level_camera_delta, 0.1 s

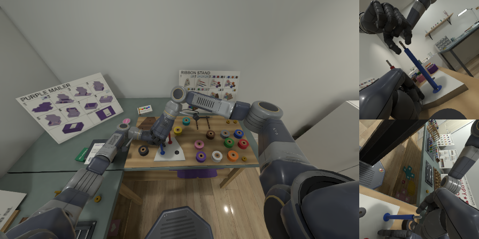R -93 487 320, -34 93 14, -35 1 -93, 9, tips 15 29 125, 15 64 126, 7 44 74, -10 40 65, -21 39 59. L -93 613 364, 65 76 -7, -75 65 9, 0, tips 21 -44 80, 17 -49 125, 6 -44 75, -10 -40 66, -23 -38 59. Base. Camera 641, 0 73 68, 100 0 0

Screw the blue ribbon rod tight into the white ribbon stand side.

R498502502490496472499t500501499i501500500m500500500r500500501l500500500 L501511500500500502500t500500500i501510496m500500500r500500500l500500500 B500500500
